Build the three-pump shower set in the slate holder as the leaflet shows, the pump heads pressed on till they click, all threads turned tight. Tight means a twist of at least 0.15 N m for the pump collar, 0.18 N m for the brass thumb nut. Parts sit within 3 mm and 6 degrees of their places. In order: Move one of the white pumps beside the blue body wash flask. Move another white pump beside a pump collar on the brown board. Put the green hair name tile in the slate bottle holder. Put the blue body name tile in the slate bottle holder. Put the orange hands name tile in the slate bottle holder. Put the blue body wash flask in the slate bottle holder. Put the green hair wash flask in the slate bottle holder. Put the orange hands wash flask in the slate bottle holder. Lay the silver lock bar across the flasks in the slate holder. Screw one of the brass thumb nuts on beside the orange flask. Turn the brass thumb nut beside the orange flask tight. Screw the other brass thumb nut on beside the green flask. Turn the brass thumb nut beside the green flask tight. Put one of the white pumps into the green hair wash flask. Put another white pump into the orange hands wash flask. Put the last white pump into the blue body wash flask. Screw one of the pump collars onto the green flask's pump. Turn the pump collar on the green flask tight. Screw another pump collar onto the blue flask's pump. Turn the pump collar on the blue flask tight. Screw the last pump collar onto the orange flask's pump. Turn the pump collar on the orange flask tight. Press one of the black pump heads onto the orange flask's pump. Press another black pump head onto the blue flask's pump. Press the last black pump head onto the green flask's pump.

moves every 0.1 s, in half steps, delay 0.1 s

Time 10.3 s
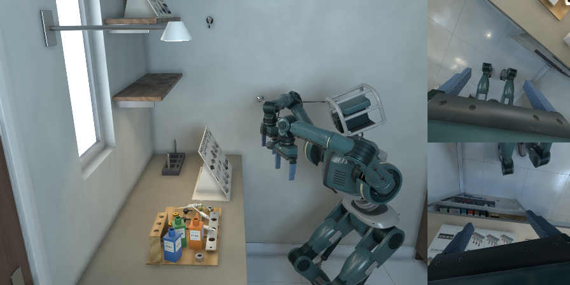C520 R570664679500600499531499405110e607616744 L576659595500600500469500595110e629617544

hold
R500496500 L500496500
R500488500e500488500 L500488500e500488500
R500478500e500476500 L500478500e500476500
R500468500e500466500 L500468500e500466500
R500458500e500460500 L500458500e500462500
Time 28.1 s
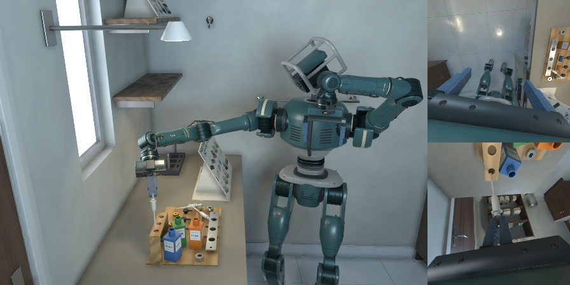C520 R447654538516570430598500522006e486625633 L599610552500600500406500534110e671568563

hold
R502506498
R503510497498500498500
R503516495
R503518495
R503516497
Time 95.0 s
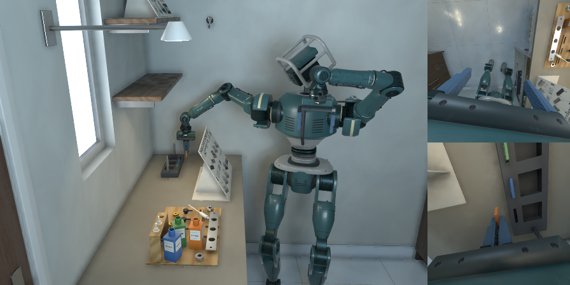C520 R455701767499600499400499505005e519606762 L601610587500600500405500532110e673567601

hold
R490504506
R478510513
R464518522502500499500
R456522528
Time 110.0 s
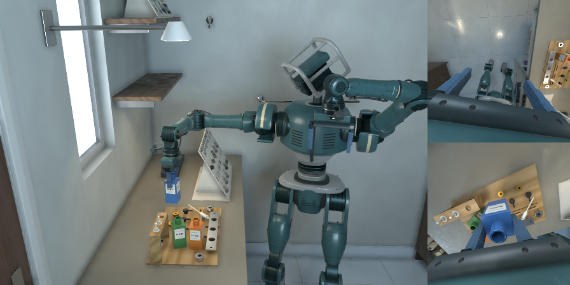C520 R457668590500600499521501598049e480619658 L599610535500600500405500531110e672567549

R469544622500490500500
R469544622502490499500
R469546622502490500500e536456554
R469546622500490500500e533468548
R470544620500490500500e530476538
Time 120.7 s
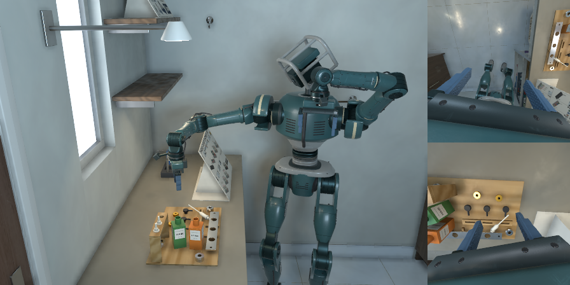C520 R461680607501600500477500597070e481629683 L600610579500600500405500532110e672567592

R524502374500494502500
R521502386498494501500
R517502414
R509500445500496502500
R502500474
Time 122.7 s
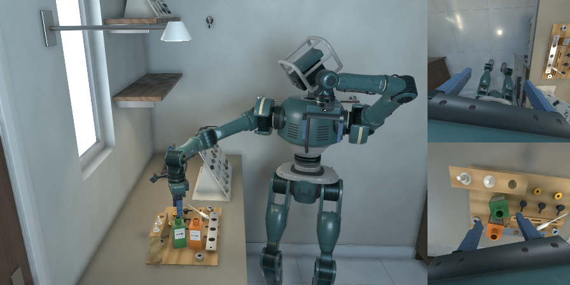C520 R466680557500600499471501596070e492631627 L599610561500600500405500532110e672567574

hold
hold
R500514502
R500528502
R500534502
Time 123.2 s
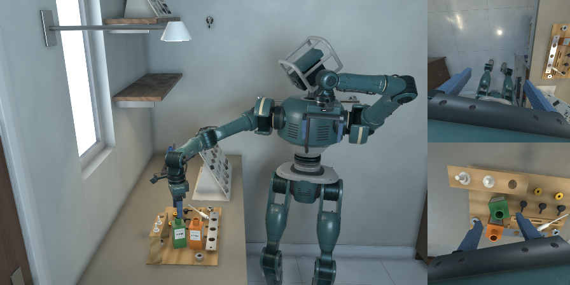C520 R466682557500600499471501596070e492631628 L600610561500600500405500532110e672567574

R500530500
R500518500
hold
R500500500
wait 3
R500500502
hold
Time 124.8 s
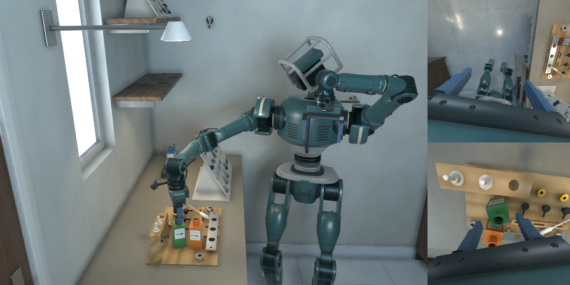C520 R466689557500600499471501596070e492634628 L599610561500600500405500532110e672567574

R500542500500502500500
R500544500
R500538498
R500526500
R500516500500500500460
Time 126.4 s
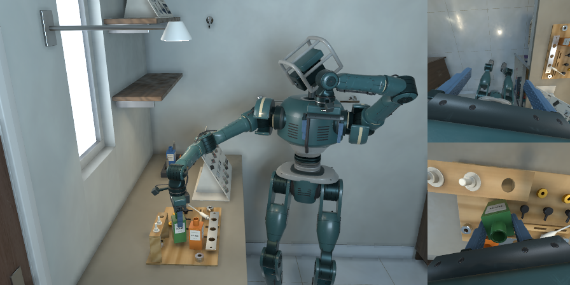C520 R466694562500600499473501596049e491638632 L599610560500600500405500532110e672567574

R501430603500508498500
R502430608500508498500
R500434609500508498500
R495444614500510498500
R487456620502510499500
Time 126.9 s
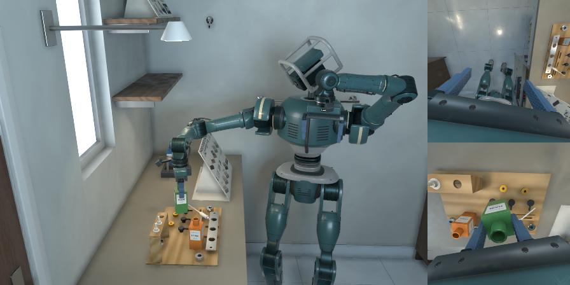C520 R466677590500600498480502598049e480630661 L599610560500600500405500532110e672567574

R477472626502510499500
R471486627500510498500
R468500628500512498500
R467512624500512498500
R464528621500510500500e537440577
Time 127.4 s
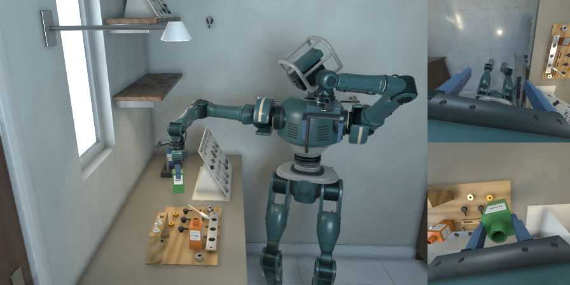C520 R459673623500600499491501600049e483614692 L599610561500600500405500532110e672567574

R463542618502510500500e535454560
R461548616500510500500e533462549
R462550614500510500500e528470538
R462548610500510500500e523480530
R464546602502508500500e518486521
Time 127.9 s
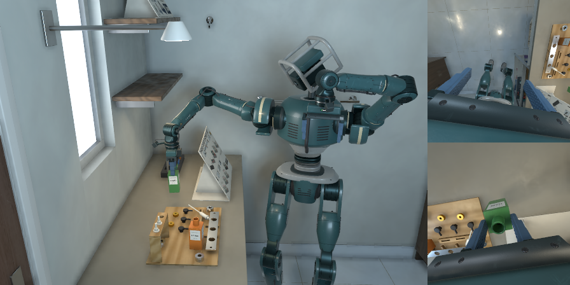C520 R449685655501600498500502600040e492601708 L599610561500600500405500532110e672567574

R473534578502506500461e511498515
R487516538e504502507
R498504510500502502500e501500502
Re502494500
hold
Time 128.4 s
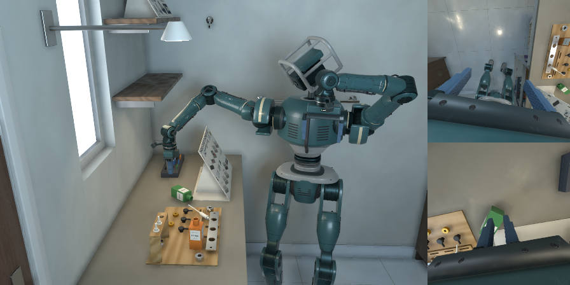C520 R445691668500600499505501600016e494600712 L599610560500600500405500532110e672567574

hold
R500500500
R502502499500504500540
R507510496497514495540
R515522489494526490540
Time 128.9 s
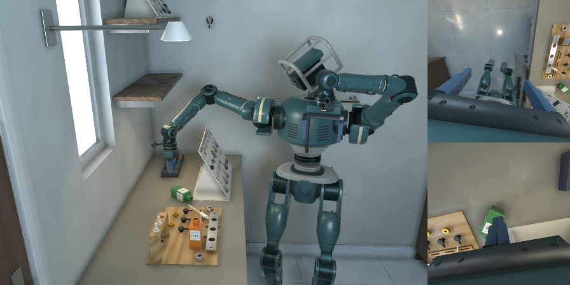C520 R445691668500600498507502600004e494599712 L599610561500600500405500532110e672567574

R526536480489546485540
R533546473489560479540
R536550470490566475540
R533546473492562475500
R526534480494546482500
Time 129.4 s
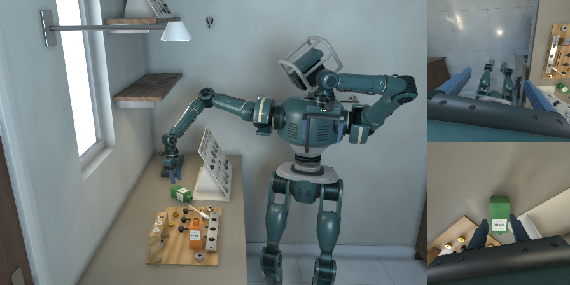C520 R453702661514598486553504584049e491603708 L599610561500600500405500532110e672567574

R517520488499528489500
R508508494499512494500
R502502499
R500500500500500500500
hold
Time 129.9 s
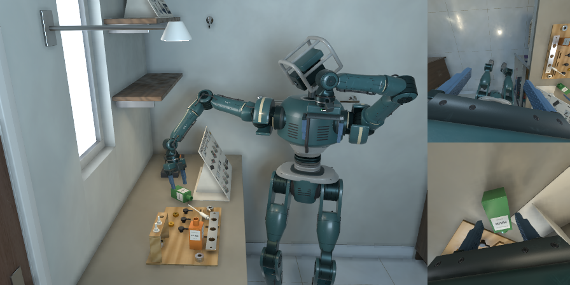C520 R456706659519596481568501573066e490605706 L599610561500600500405500532110e672567574

hold
R502508499
R505520497
R508534494
R508542492
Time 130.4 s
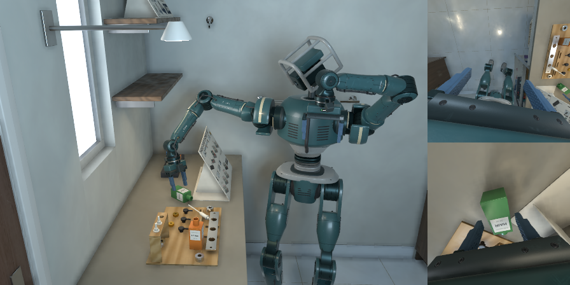C520 R456708659519596481568501573066e489606706 L599610561500600500405500532110e672567574

R508542494
R507534496
R505522495
R503512497500500500460
R500506498500500500460
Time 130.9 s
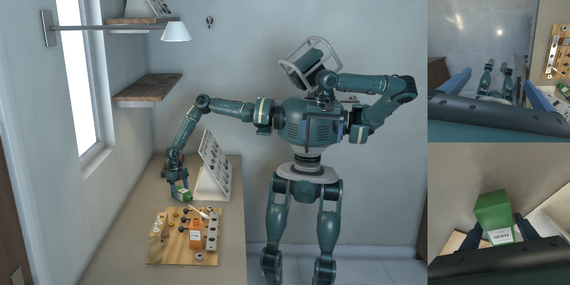C520 R458717657519596481568501573066e487610701 L599610561500600500405500532110e672567574

R500502500500500500460
R500500500500500500460
R500500500500500500490
R500500500500500500490
R500500500500500500490
R498494500500498500500
R496488499500492500500
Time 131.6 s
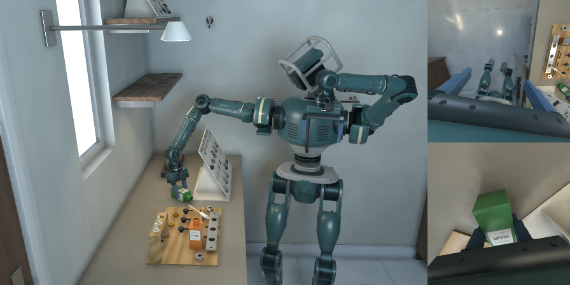C520 R458717657519596481568501573049e486610701 L599610561500600500405500532110e672567574

R490484498500476500500
R483484494500460502500
R478490490500442500500
R471494491500430500500
R470496488500426500500
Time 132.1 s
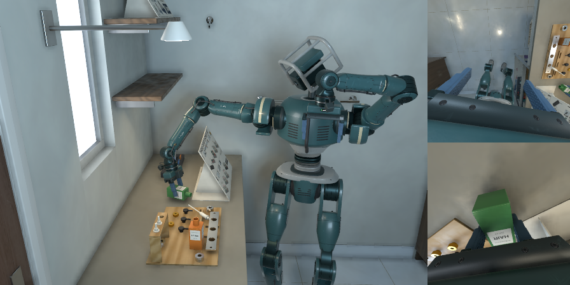C520 R454714655524596489538501593049e485612699 L600610561500600500405500532110e672567574

R469496490500424500500
R467496490500424500500
R466496489500424502500
R467496490500424502500
R466496489500424500500
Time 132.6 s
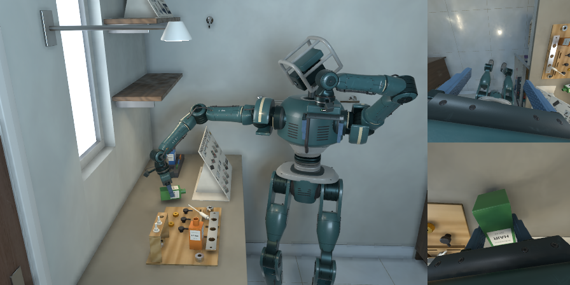C520 R445713653524597507468502595049e482619689 L599610561500600500405500532110e672567574

R466496489500424500500
R464498487500424502500
R464498489500424502500
R464496487500424500500e496506474
R464496487500426500500
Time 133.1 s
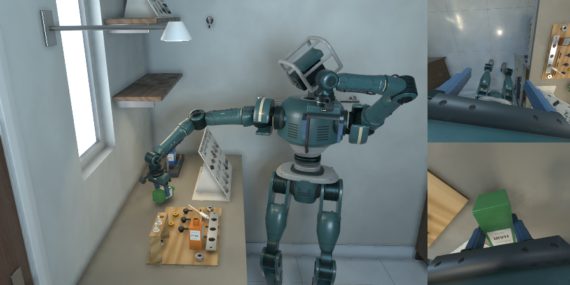C520 R436712650513597521414501551049e480625681 L599610561500600500405500532110e672567574

R466496487500432502500
R475498492501450502500
R485498494500468500500
R493498496500484500500
hold
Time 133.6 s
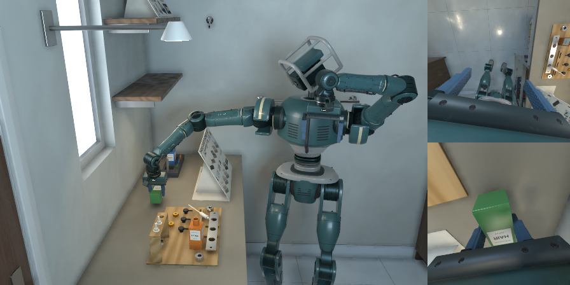C520 R429711647502597524400500506049e480625678 L599610561500600500405500532110e672567574

hold
R500500500
hold
R500504500
R500508500
R500514500
R500518502
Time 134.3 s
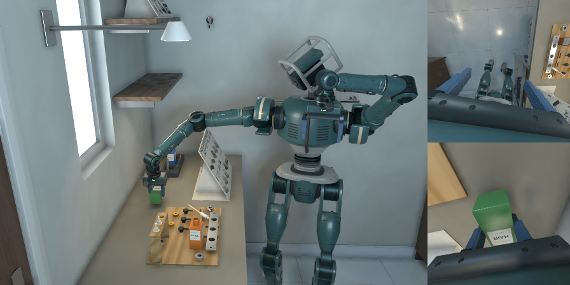C520 R429712647501597525400500505049e480626677 L599610561500600500405500532110e672567574

R500520502
R500520500
R500516500
R500510500502500500517
hold
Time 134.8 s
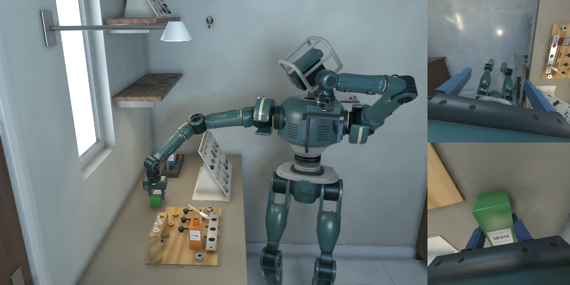C520 R429717647501597525400500505049e480628675 L599610561500600500405500532110e672567574

R500502500500500500500
hold
R500498500500500500504
R500492500
R500486500
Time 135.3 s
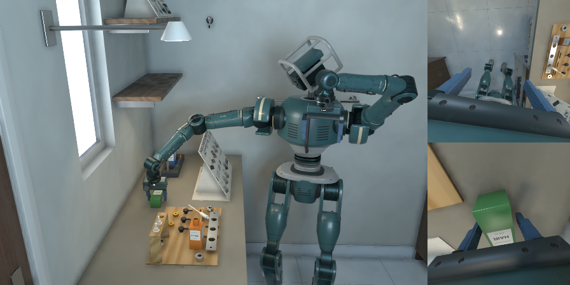C520 R429718647501597525400500505070e480628674 L599610561500600500405500532110e672567574

R501474504494500501500
R500462508487500501500
R500454518471500501500
R502452527456500502500
R504460536444500501500
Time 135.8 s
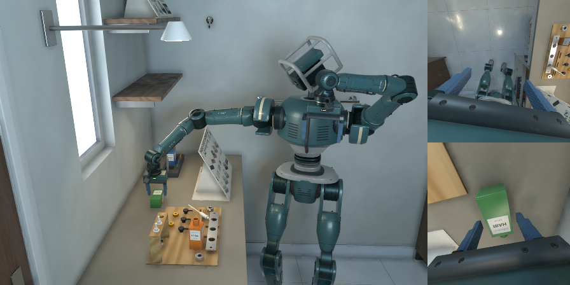C520 R429710649500599514400499505070e481622684 L599610560500600500405500532110e672567574

R505474538436498501500e533454591
R503492540436500501500e531480574
R499504537440502502500
R497508528454502503500
R499506520470500503500
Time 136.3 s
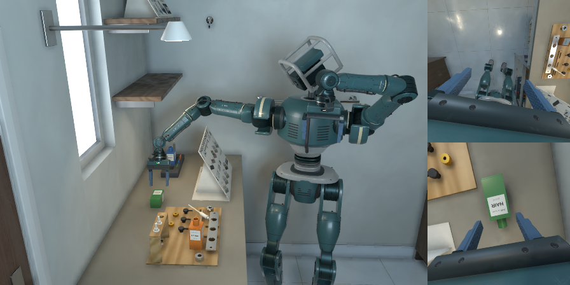C520 R430704659498592461400500506070e488613705 L600610561500600500405500532110e672567574

hold
R500502502496500501500
hold
R500500500
R500500498
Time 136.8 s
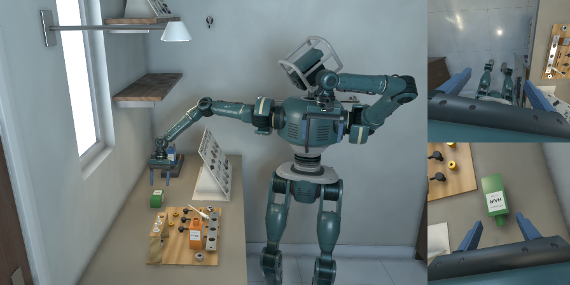C520 R429705662496586449400499506070e490615708 L599610560500600500405500532110e672567574

R501506496
R500516492
R498526483
R499536477500500498500
R500538475
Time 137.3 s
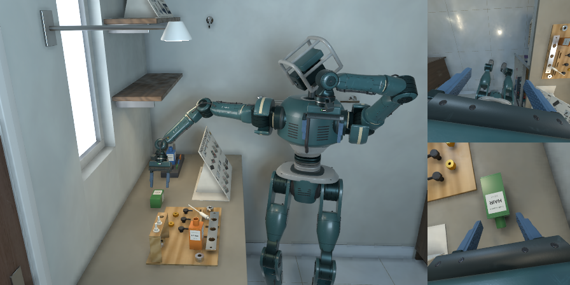C520 R429709660496586449400499506070e489616706 L599610561500600500405500532110e672567574

R499532479
R498522485
R499514494500500500460
R500508498500500500460
R500502498500500500460
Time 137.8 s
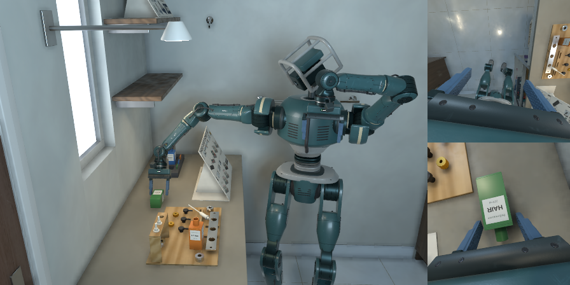C520 R429716655497586449400500506068e485619699 L599610560500600500405500532110e672567574

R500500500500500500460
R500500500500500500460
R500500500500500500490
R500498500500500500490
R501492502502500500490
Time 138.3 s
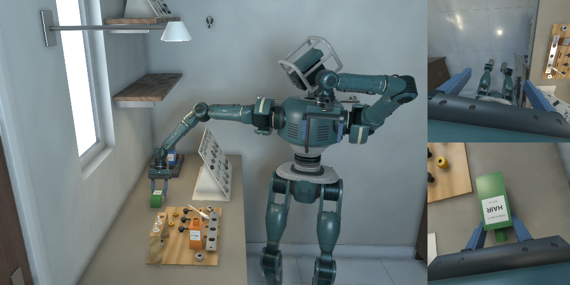C520 R429716655497586449400500506049e485619698 L599610561500600500405500532110e672567574

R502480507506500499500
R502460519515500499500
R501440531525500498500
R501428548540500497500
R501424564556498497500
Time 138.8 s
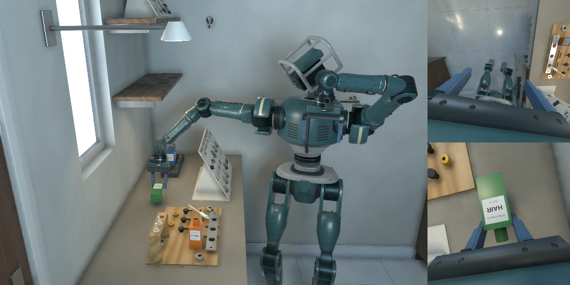C520 R429706660498593462400500506050e488615704 L599610561500600500405500532110e672567574

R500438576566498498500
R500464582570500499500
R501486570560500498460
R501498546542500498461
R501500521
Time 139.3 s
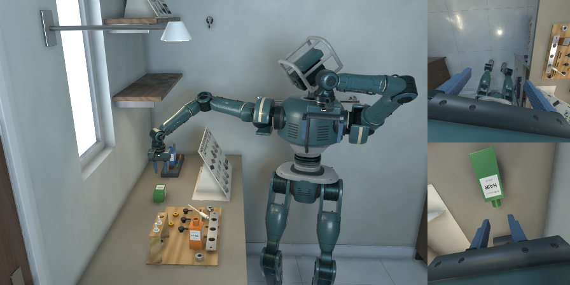C520 R430695679500599516400499505033e488607704 L599610561500600500405500532110e672567574

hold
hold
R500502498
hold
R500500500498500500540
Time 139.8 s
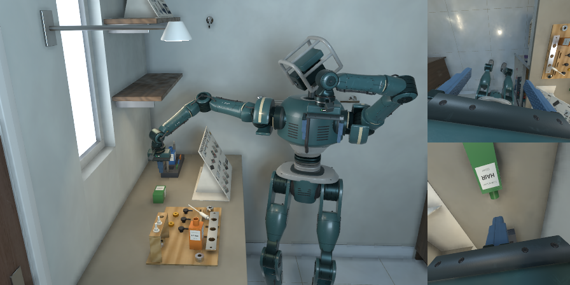C520 R430695680501598521400500505000e487607702 L599610561500600500405500532110e672567574

R501506496489500501540
R501516488475500500540
R503528478455498499540
R501536469436498501540
R502538466428500501540
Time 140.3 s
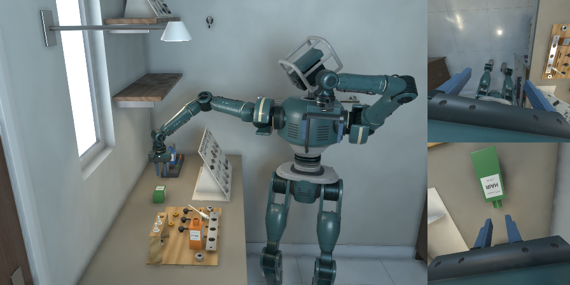C520 R431699677501600496400501504032e489607705 L599610560500600500405500532110e672567574

R500532467430500501534e515544531
R498524475446500503500
R498514483464500504500
R500506492483500502500
R501502496494500501500
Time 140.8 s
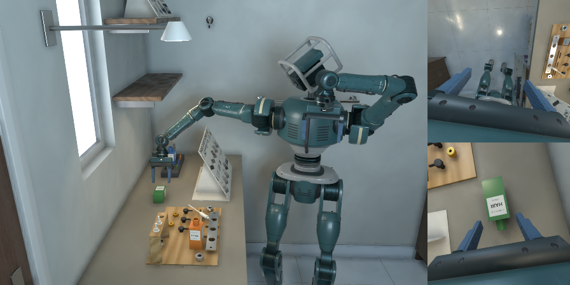C520 R430706670498587450400500504070e492616711 L599610561500600500405500532110e672567574

hold
R500500500
hold
R501506496
R500516492
R500528484
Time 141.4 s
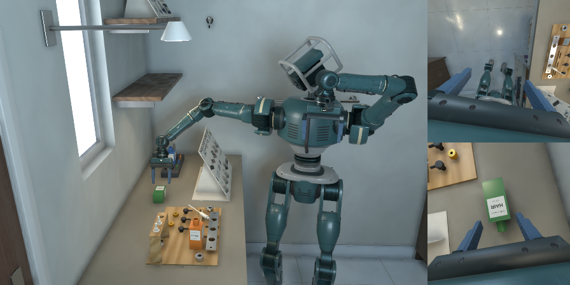C520 R430707669498586449400500504070e492617711 L600610561500600500405500532110e672567574

R499536477
R499538477
R500534482
R499524487
R500512492500502500460e488498481
